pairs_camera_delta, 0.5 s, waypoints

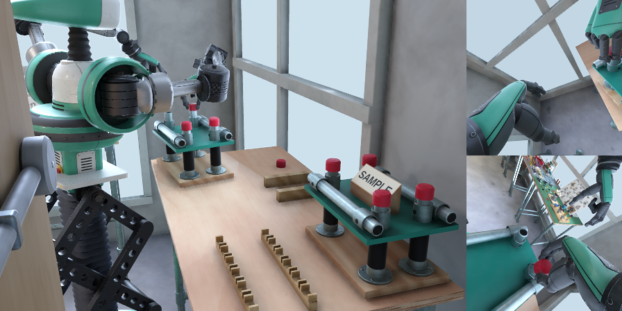R -154 -189 1686, 2 95 30, -87 -13 48, 26, tips 14 25 124, 24 65 125, 7 68 125, -10 43 56, -22 42 51. L -333 -295 1817, 3 95 32, -84 19 -50, 87, tips 15 4 124, 24 -98 125, 6 -98 125, -10 -41 66, -21 -39 59. Base. Camera 566, -3 -95 -32

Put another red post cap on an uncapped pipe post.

R: position x=+1 y=+30 z=+10 rotation rx=-0.1 ry=+0.2 rz=-0.1 grip=-16 thumb thumb_x=+6 thumb_y=+40 thumb_z=-18 index index_x=-3 index_y=-19 index_z=-7 middle middle_x=-1 middle_y=-20 middle_z=-9 ring ring_x=+0 ring_y=-1 ring_z=+0 little little_x=+1 little_y=-1 little_z=+0 | L: position x=+0 y=+0 z=+1 rotation rx=+0.1 ry=-0.1 rz=-0.2 grip=+1 thumb thumb_x=+0 thumb_y=+1 thumb_z=+1 index index_x=+0 index_y=+0 index_z=+0 middle middle_x=+0 middle_y=+0 middle_z=+0 ring ring_x=+0 ring_y=+0 ring_z=-1 little little_x=+0 little_y=+0 little_z=+0 | base forward=+0 left=+0 turn_left=+0.0
